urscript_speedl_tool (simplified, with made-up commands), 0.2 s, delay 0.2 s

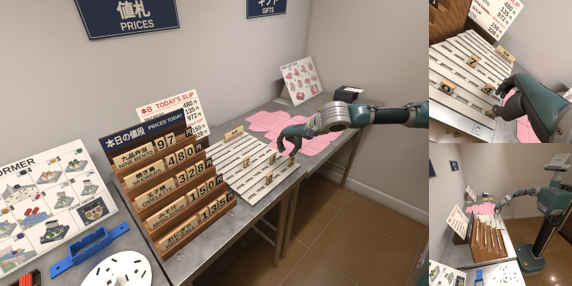R 236 461 619, -9 99 10, -63 -14 76, 22, tips 15 28 125, 24 65 125, 6 65 125, -10 40 66, -21 39 60. Base. Camera 519, -5 54 84, 100 9 0

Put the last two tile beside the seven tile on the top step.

speedl(in_tool([-0.009, -0.009, 0.009, 0.00, 0.00, 0.00]), a=5)
rq_move(196)
set_thumb([0.000, 0.000, 0.000])
set_index([0.000, 0.000, 0.000])
set_middle([0.000, 0.000, 0.000])
set_ring([0.000, 0.000, 0.000])
set_little([0.000, 0.000, 0.000])
set_base([0.000, 0.000, 0.00])
